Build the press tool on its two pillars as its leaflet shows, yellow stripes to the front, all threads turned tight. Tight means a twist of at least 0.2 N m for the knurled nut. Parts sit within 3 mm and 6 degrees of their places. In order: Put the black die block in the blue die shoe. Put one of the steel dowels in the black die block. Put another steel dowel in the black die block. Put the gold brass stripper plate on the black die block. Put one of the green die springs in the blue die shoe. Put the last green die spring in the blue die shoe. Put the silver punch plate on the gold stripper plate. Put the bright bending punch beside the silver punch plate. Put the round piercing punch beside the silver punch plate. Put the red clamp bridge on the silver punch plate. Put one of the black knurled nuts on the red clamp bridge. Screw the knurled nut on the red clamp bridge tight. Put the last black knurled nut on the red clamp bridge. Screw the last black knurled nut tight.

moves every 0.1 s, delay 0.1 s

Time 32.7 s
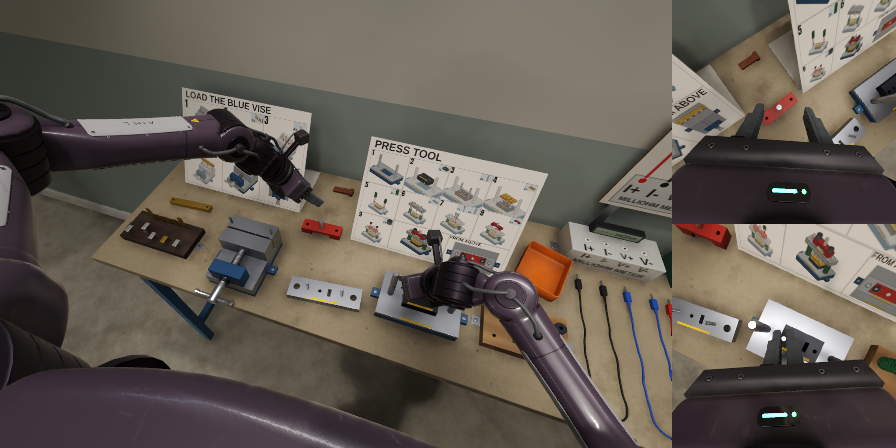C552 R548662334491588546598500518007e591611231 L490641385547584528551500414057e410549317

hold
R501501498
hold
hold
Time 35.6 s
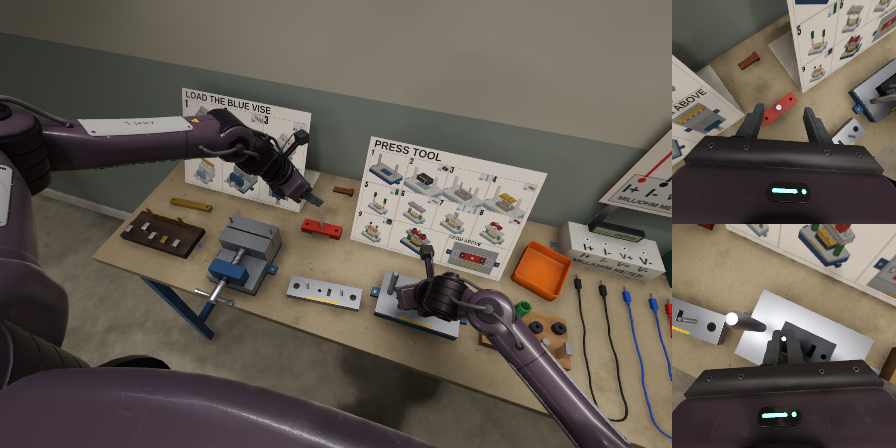C552 R547674334491588547598500518015e593610231 L490641386547584528551500414057e410549317

hold
hold
R501495499e497502499
R501486499
R502477496
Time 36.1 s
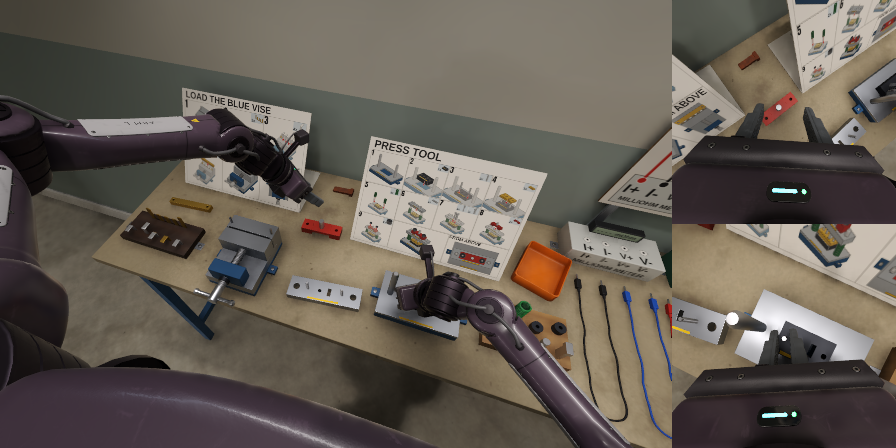C552 R547673334491588546598500518015e593610231 L490641386547584528551500414057e410549317

R506472491501502500500
R514476481501505500500
R524486468500508500500
R533494462500511500500e515494463
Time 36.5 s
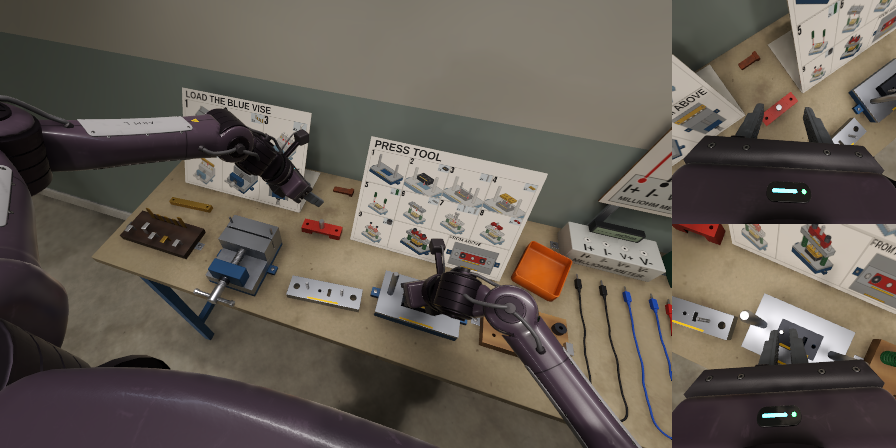C552 R550662330493588548599500515015e595610226 L490641385547584528551500414057e410549317

R540498464500512500500e517489461
R545499469500512500500e519484466
R547499474501512500500e520481470
R549500478500511500500e518481474
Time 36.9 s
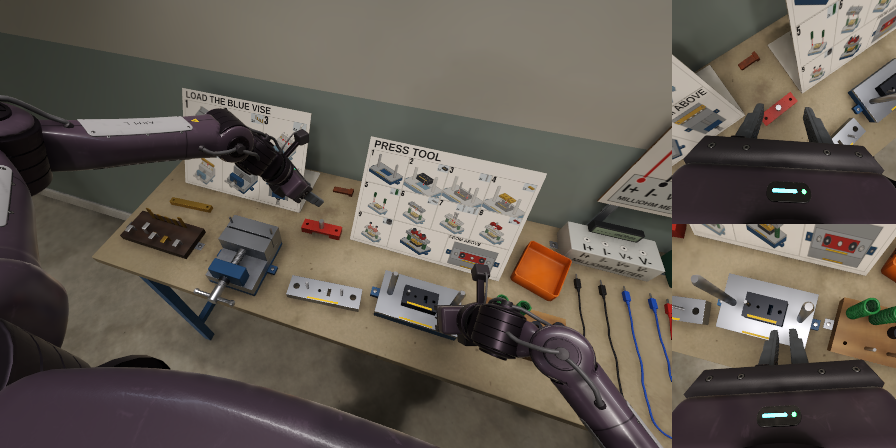C552 R567661315501588548600500497015e603605210 L490641386547584528551500414057e409550317

R550500481500511500500e515480479
R552499487501512500500e513482484
R553499493501512500500
R547504499500511500500
